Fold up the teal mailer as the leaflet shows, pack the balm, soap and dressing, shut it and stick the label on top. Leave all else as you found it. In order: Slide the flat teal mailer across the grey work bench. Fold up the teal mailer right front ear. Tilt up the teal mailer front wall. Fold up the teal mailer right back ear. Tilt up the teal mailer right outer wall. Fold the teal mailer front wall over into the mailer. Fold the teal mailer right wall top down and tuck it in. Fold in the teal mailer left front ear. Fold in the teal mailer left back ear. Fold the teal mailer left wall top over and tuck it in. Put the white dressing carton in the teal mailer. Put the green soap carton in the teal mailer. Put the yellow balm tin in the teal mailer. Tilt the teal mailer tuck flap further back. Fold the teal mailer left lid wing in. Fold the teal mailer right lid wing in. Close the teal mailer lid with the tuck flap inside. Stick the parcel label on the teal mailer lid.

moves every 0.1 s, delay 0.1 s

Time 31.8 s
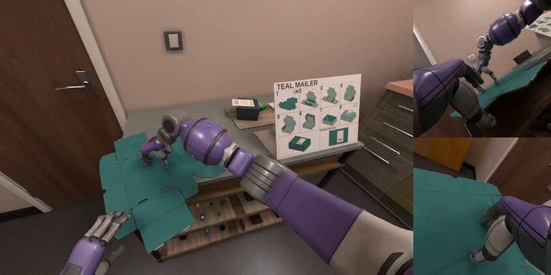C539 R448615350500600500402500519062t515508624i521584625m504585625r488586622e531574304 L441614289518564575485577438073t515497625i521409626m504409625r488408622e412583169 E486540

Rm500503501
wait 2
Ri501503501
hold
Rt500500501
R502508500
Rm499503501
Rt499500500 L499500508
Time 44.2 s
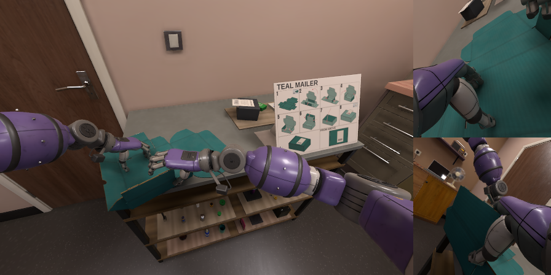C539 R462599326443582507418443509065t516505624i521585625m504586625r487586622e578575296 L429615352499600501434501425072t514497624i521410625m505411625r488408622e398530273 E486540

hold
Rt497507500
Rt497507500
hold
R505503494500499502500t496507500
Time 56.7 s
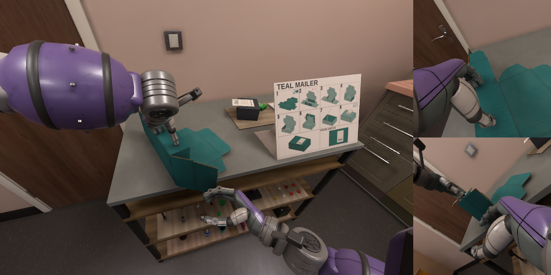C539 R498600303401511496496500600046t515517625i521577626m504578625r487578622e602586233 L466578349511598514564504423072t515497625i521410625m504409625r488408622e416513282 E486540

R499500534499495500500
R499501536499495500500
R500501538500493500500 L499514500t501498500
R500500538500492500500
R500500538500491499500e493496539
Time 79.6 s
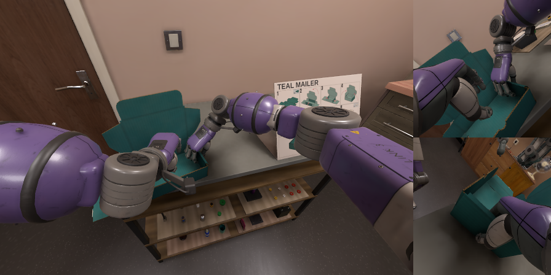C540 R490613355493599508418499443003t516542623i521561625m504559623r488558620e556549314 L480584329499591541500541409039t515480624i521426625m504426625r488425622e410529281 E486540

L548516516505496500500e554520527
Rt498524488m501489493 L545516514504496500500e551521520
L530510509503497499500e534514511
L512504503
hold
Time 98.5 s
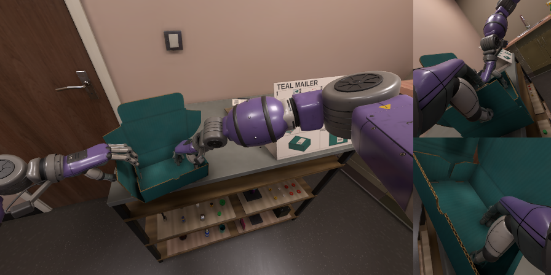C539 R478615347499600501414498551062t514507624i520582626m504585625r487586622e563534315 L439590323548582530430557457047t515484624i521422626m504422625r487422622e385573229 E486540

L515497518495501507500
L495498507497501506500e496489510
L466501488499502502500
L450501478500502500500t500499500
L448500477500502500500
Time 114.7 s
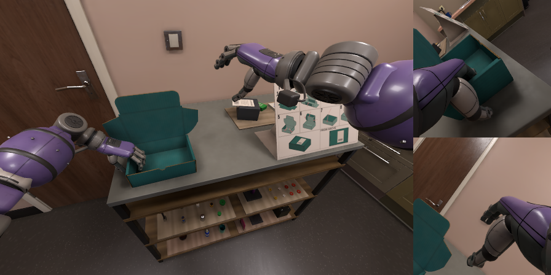C540 R511536352455571555455429555079t515500624i521593626m504594625r487594622e608543283 L427614343506600501402506483044t515482624i521422625m504423625r488422621e405563270 E486540

hold
L501500500
hold
L501492500
L501477499
L501463498
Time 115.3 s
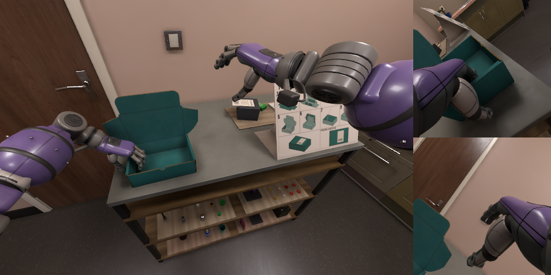C540 R511536352455571555455429555079t515500624i521593626m504594625r487594622e608543283 L427609343506600501402506483044t515482624i521423625m504424625r488423622e404562270 E486540

L501454496
L500455493501496500500t500506500i500495500m500494500r500494500
L500465489501489499500t500512500i500489500m500489500r500489500e477494479
L500478485502484497500t500517500i500484500m500484500r500484500
L500487483502482496500i500487500m500487500r500487500
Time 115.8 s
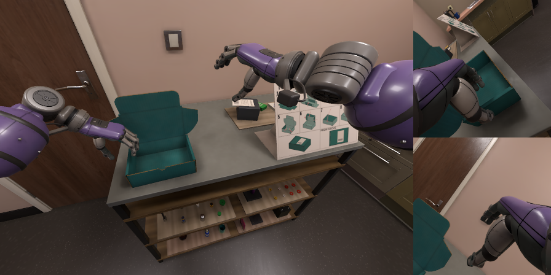C540 R511536352455571555455429555079t515500624i521593626m504594625r487594622e608543283 L427590338507600504405508470064t515492625i521413625m504414625r488413622e394558262 E486540

L500493483502481496500
L500495483502481497500
L501496483502482497500
L501497483502481497500
L500497484503481497500
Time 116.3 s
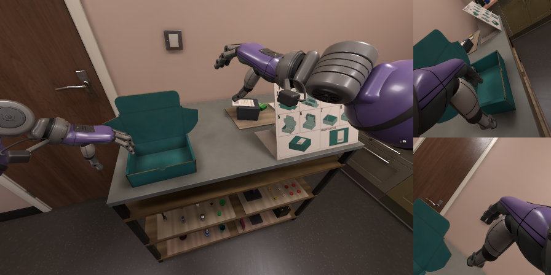C540 R511536352455571555455429555079t515500624i521593626m504594625r487594622e608543283 L428587330509599511422514439079t515500624i521406625m504406625r488405622e384560243 E486540

L500497484503481497500
L500497484502481497500
L500496484502481497500
L501496483502481497500
L501496483502481496500
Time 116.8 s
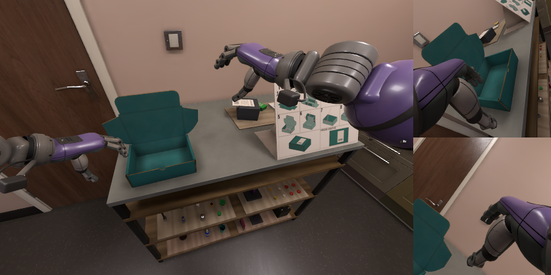C540 R511536352455571555455429555079t515500624i521593626m504594625r487594622e608543283 L428585322509598519445520419079t515500624i521406625m504406625r488405622e379557231 E486540

L501496483502481496500
L501497484502481497500
L501498488502485498500e496491486
L500498494e498494494
hold
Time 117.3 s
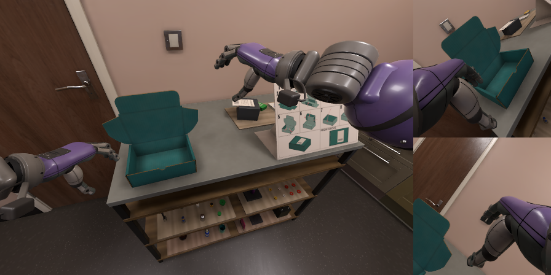C540 R511536352455571555455429555079t515500624i521593626m504594625r487594622e608543283 L428583315507596525473526407079t515500624i521406625m504406625r488405622e376553219 E486540

hold
hold
hold
B500499500
B500497501
B499495502
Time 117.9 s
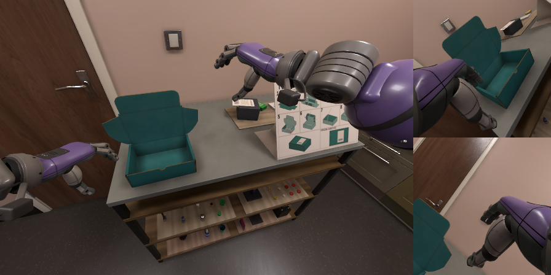C540 R511536352455571555455429555079t515500624i521593626m504594625r487594622e609543283 L428583315507597525473526407079t515500624i521406625m504406625r488405622e376552219 E486540

B499494502
B499493502
B499491502
B498489503
B498488504
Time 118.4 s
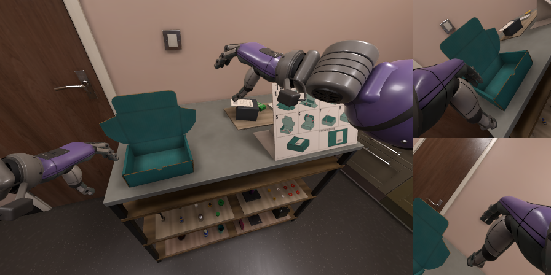C540 R511536352456571555455429555079t515500624i521593626m504594625r487594622e609543283 L428583315507597525473526407079t515500624i521406625m504406625r488405622e376552219 E486540

B498487504
B498486504
B498484504
B497482505
B497481506
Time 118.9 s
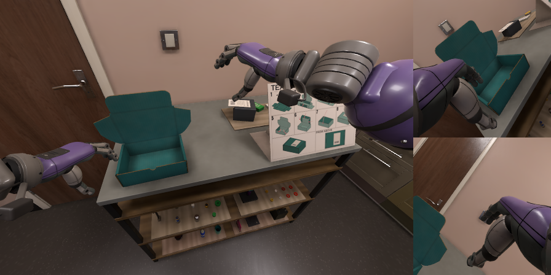C540 R511536352456571555455429555079t515500624i521593626m504594625r487594622e609543283 L428583315507597525473526407079t515500624i521406625m504406625r488405622e376552219 E486540

B497479506
B497479506
B497477507
B497476507
B496474507
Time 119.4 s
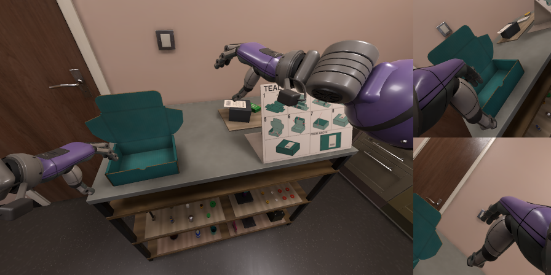C540 R511536352456571555455429555079t515500624i521593626m504594625r487594622e609543283 L428583315507597525473526407079t515500624i521406625m504406625r488405622e376552219 E486540

B496473508
B496472508
B496472508
B496470509
B496469509
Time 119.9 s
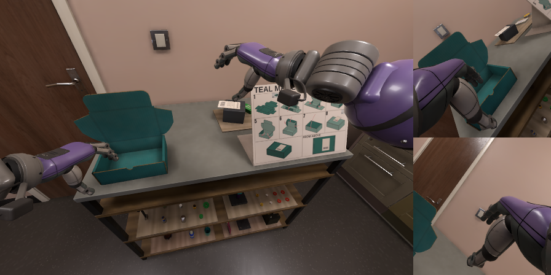C540 R511536352455571555455429555079t515500624i521593626m504594625r487594622e607543282 L428583315507597525473526407079t515500624i521406625m504406625r488405622e374552219 E486540

B495468510
B495467510
B495466510
B495465510
B495464510
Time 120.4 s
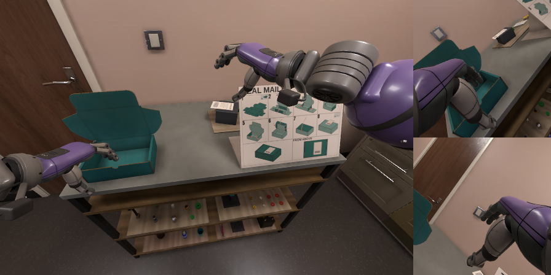C540 R511536352455571555455429555079t515500624i521593626m504594625r487594622e608543283 L428583315507597525473526407079t515500624i521406625m504406625r488405622e376552219 E486540

B495463511
B495463511
B495462511
B495462511
B495461511
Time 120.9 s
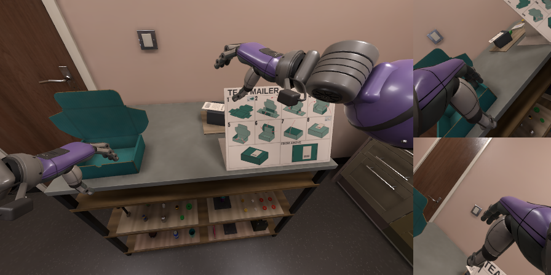C540 R511536352455571555455429555079t515500624i521593626m504594625r487594622e607543282 L428583315507597525473526407079t515500624i521406625m504406625r488405622e374552219 E486540

B494460512
B494460512
B494459512
B495459512
B495459512
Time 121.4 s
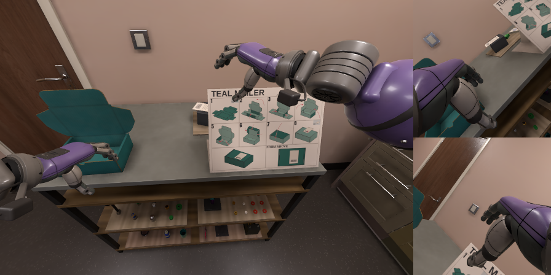C540 R511536352455571555455429555079t515500624i521593626m504594625r487594622e608543283 L428583315507597525473526407079t515500624i521406625m504406625r488405622e375552219 E486540

B494458512
B494458512
B494458512
B494457513
B494457513
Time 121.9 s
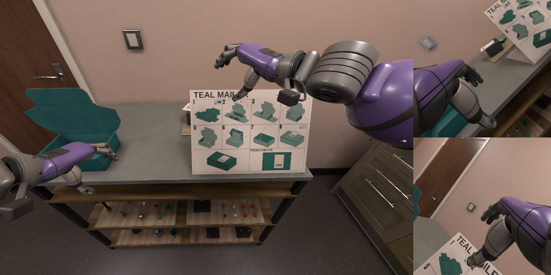C540 R511536352455571555455429555079t515500624i521593626m504594625r487594622e608543283 L428583315507597525473526407079t515500624i521406625m504406625r488405622e376552219 E486540

B494457512
B494458512
B494458512
B494458513
B495459512
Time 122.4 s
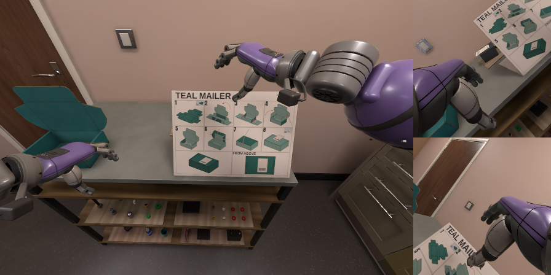C540 R511536352455571555455429555079t515500624i521593626m504594625r487594622e608543283 L428583315507597525473526407079t515500624i521406625m504406625r488405622e375552219 E486540

B495459512
B494458512
B494458512
B494459512
B494460512
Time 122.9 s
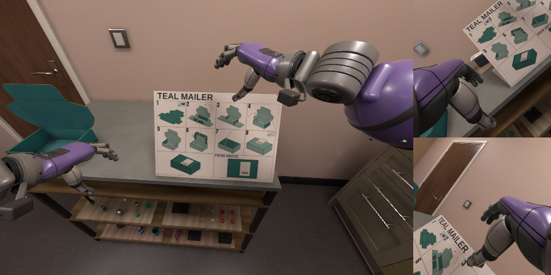C540 R511536352455571555456429555079t515500624i521593626m504594625r487594622e608543283 L428583315507597525473526407079t515500624i521406625m504406625r488405622e375552219 E486540

B495461511
B495461511
B495463511
B495463511
B495463511
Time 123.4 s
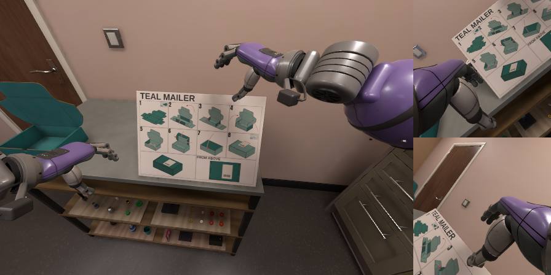C540 R511536352455571555455429555079t515500624i521593626m504594625r487594622e608543283 L428583315507597525473526407079t515500624i521406625m504406625r488405622e376552219 E486540

B495463511
B495465510
B495465510
B495466510
B495467510
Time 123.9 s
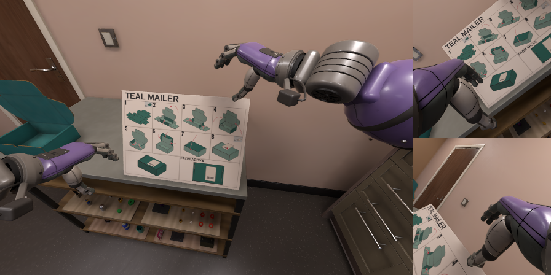C540 R511536352455571555455429555079t515500624i521593626m504594625r487594622e607543282 L428583315507597525473526407079t515500624i521406625m504406625r488405622e374552219 E486540

B495469509
B496469509
B496470508
B496472508
B496473508
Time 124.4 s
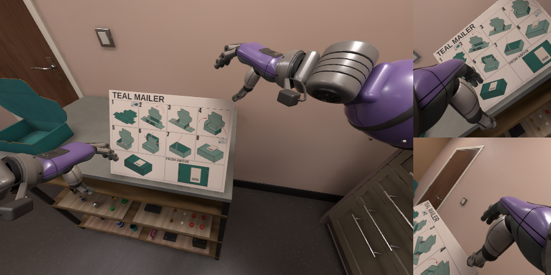C540 R511536352455571555456429555079t515500624i521593626m504594625r487594622e608543283 L428583315507597525473526407079t515500624i521406625m504406625r488405622e375552219 E486540

B496474508
B496475507
B497477507
B497478507
B497479506
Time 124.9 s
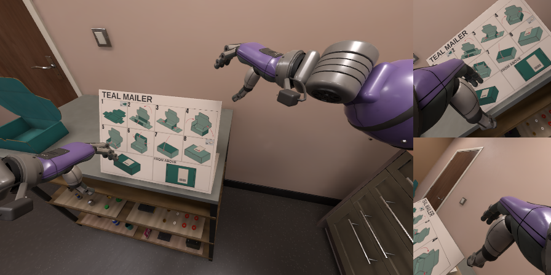C540 R511536352455571555455429555079t515500624i521593626m504594625r487594622e607543282 L428583315507597525473526407079t515500624i521406625m504406625r488405622e374552219 E486540

B497480505
B498481505
B498483505
B498485505
B498486504
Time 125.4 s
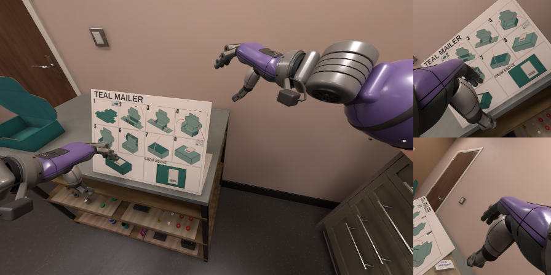C540 R511536352455571555455429555079t515500624i521593626m504594625r487594622e607543282 L428583315507597525473526407079t515500624i521406625m504406625r488405622e375552219 E486540

B498487504
B498489503
B498491503
B499492502
B499493502
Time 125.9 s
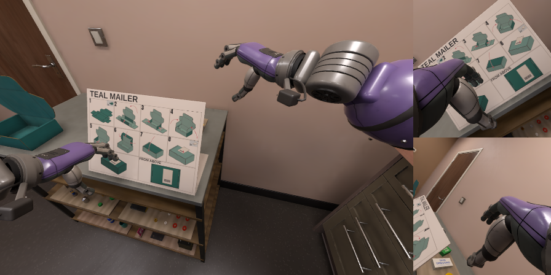C540 R511536352455571555455429555079t515500624i521593626m504594625r487594622e608543283 L428583315507597525473526407079t515500624i521406625m504406625r488405622e376552219 E486540

B499495502
B499496501
hold
B500499501
B501497505
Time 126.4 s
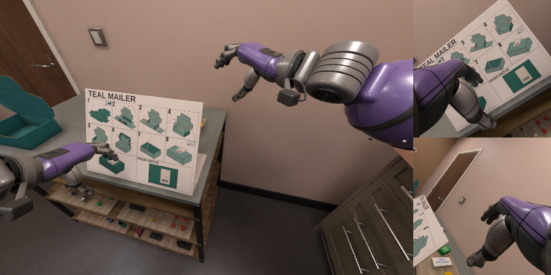C540 R511536352455571555455429555079t515500624i521593626m504594625r487594622e608543283 L428583315507597525473526407079t515500624i521406625m504406625r488405622e375552219 E486540

B501492512
B502487519
B502482527
B503478533
B504475539
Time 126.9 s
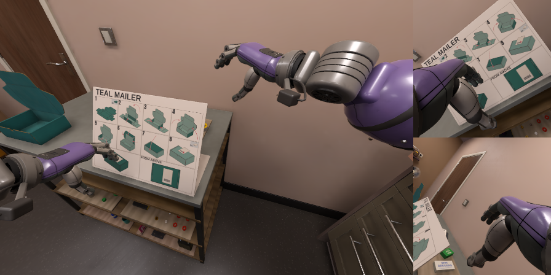C540 R511536352456571555455429555079t515500624i521593626m504594625r487594622e608543283 L428583315507597525473526407079t515500624i521406625m504406625r488405622e376552219 E486540

B505471544
B505468548
B505465553
B506464556
B506463557
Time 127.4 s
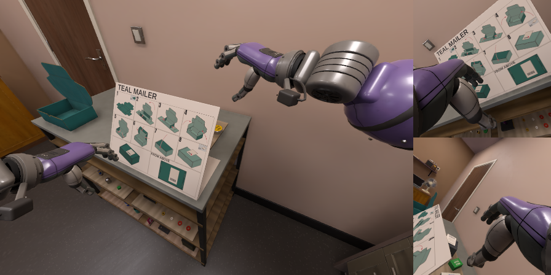C540 R511536352455571555455429555079t515500624i521593626m504594625r487594622e608543280 L428583315507597525473526407079t515500624i521406625m504406625r488405622e374552221 E486540

B506462558
B506463557
B506463558
B506464555
B506466551
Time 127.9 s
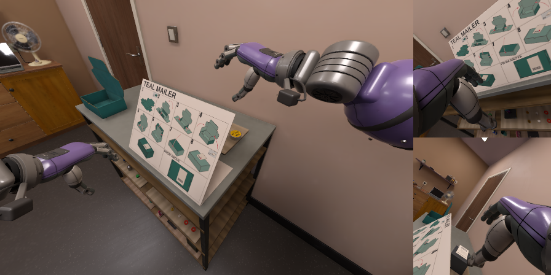C540 R511536352455571555455429555079t515500624i521593626m504594625r487594622e608543283 L428583315507597525473526407079t515500624i521406625m504406625r488405622e375552219 E486540

B505469548
B504473543
B503476537
B503480531
B502484524
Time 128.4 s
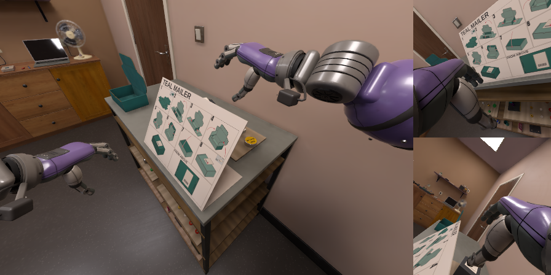C540 R511536352455571555455429555079t515500624i521593626m504594625r487594622e608543283 L428583315507597525473526407079t515500624i521406625m504406625r488405622e375552219 E486540

B502489517
B501493510
hold
hold
hold
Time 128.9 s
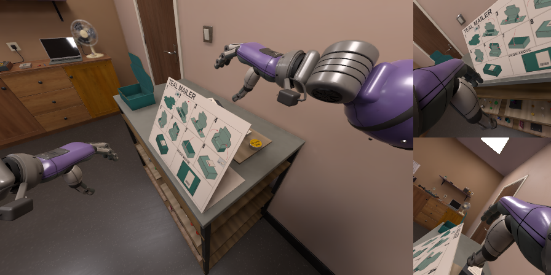C540 R511536352455571555455429555079t515500624i521593626m504594625r487594622e608543283 L428583315507597525473526407079t515500624i521406625m504406625r488405622e375552219 E486540

hold
hold
R505513511495500496500
R509526523491500493500
R512533529488501491500
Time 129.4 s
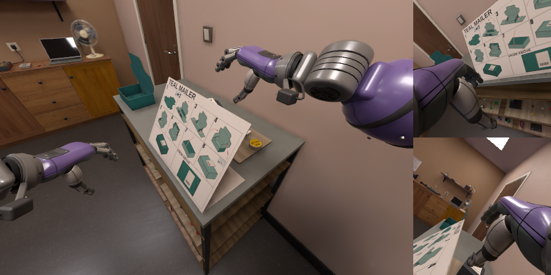C539 R512540355458575552453434558079t515500624i521593626m504594625r487594622e608543283 L428583315507597525473526407079t515500624i521406625m504406625r488405622e376552219 E486540

R513535530487501490500
R513537531487501490500
R513535531488501490500
R513536531488501490500
R513536531487501489500
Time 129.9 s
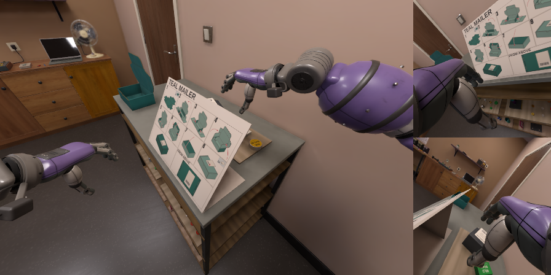C540 R520561372475592531443460572079t515500624i521593626m504594625r487594622e600546292 L428583315507597525473526407079t515500624i521406625m504406625r488405622e376552219 E486540

R513537532487501489500
R512536532488501490500
R512537531488501490500
R512536530489501490500
R511539525490501491500e470501518
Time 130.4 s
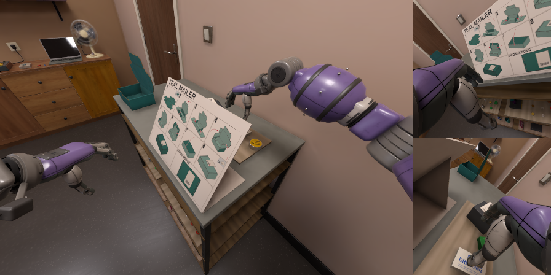C540 R527581387493599508439490579079t515500624i521593626m504594625r487594622e585548304 L428583315507597525473526407079t515500624i521406625m504406625r488405622e376552219 E486540

R509540520492501493500
R506536512496501496500
R503530506
R502517502500500499500
hold
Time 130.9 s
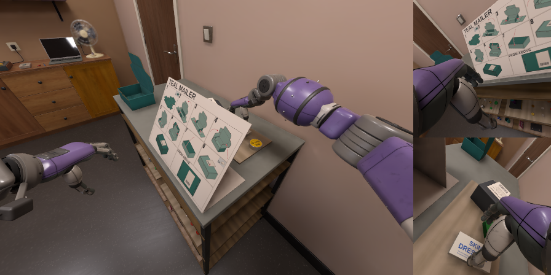C540 R530597393500600500439500580079t515500624i521593626m504594625r487594622e577551307 L428583315507597525473526407079t515500624i521406625m504406625r488405622e376552219 E486540

hold
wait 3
R500499501
hold
hold
hold
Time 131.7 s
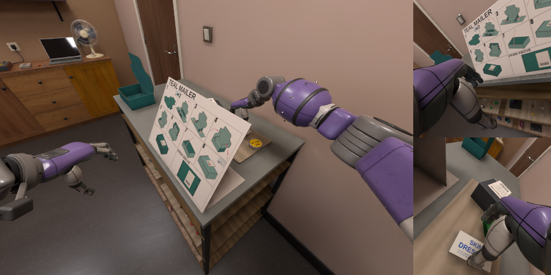C540 R530597393500600500439500580079t515500624i521593626m504594625r487594622e576551308 L428583315507597525473526407079t515500624i521406625m504406625r488405622e376552219 E486540

R509507502
R518515504500499500500t500503500i500498500m500497500r500498500
R516524503t500508500i500493500m500492500r500492500
R508529501500499500500t500512500i500489500m500488500r500489500
R501526501t500512500i500489500m500488500r500488500
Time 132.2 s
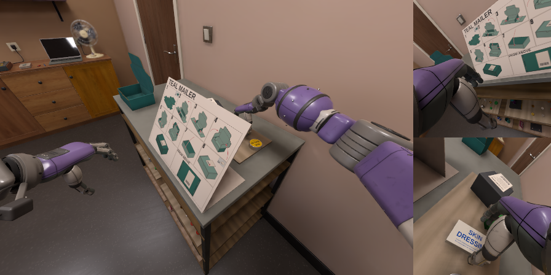C540 R536606394500600500438500579066t515506624i521587626m504587625r487587622e576555307 L428583315507597525473526407079t515500624i521406625m504406625r488405622e375552219 E486540

R500522500t500511500i500489500m500488500r500488500
R500513500t500509500i500495500m500495500r500495500
Rt500498500i500499500m500500499r500495500
Rt500504500i500499500m500500499r500499500
Rt500509499i500496499m500497499
